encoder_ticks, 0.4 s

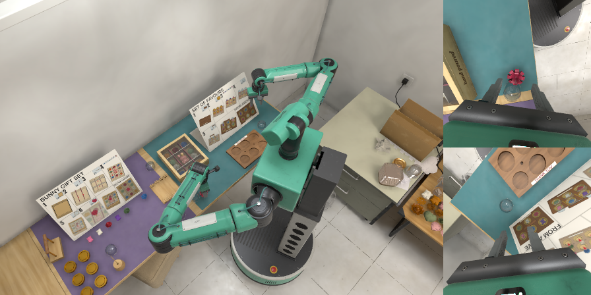R joints 99 96 -98 134 -90 91 -90, 357 -438 181, 0 1 -100, 79 61 0, 45. L joints 84 42 -102 129 76 -81 -45, 410 143 75, -1 1 -100, -73 69 1, 64. Torso joints 648. Base. Camera -29 740 1630, 25 -48 -84, -90 -44 -2
3178,3139,930,3567,1029,3084,1027,45,3004,2529,884,3513,2917,1130,1534,64,648,0,0,2048

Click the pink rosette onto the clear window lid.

3178,3139,930,3567,1029,3084,1026,44,2951,2518,856,3481,2851,1165,1531,64,648,0,0,2048
